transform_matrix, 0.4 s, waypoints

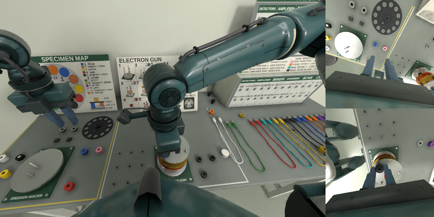R 277 -27 153, 0 -1 -100, 99 11 0, 24. L 374 270 190, 0 0 -100, 16 -99 0, 29. Base. Camera 112 -8 464, 73 -6 -68, -9 -100 0
right matrix: -0.110 0.994 0.002 0.277 0.994 0.110 -0.013 -0.027 -0.013 0.001 -1.000 0.153; gripper: 0.024
left matrix: 0.988 0.157 -0.004 0.374 0.157 -0.988 0.000 0.270 -0.004 -0.001 -1.000 0.190; gripper: 0.029
base: 0.000 0.000 0.000

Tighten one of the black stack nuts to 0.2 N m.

right matrix: 0.719 0.695 -0.004 0.277 0.695 -0.719 -0.003 -0.024 -0.005 -0.001 -1.000 0.152; gripper: 0.000
left matrix: 0.988 0.157 -0.004 0.374 0.157 -0.988 -0.001 0.271 -0.004 0.001 -1.000 0.190
